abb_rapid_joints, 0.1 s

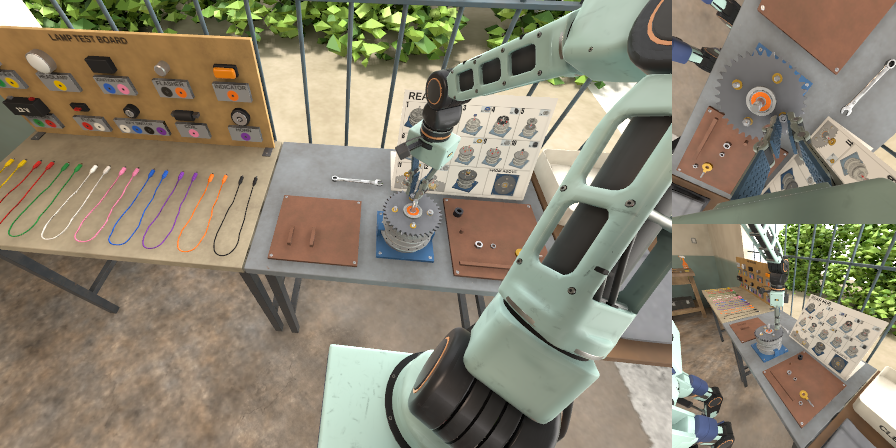R joints 33 39 42 104 -34 50 -115, 517 -9 140, 0 0 -100, 63 77 0, 12. Torso joints 414. Base. Camera -8 143 710, 57 6 -82, 11 -99 0
MoveAbsJ [33.0,39.2,42.4,104.0,-33.7,50.1,-115.2], vmax, fine, tool0;
g_MoveTo 12.5;
Set_torso [413.6];
Set_base [0.0,0.0,0.0];

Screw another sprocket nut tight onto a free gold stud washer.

MoveAbsJ [28.2,36.5,35.2,104.5,-27.6,47.8,-90.0], vmax, fine, tool0;
g_MoveTo 9.8;
Set_base [-0.1,0.1,0.0];
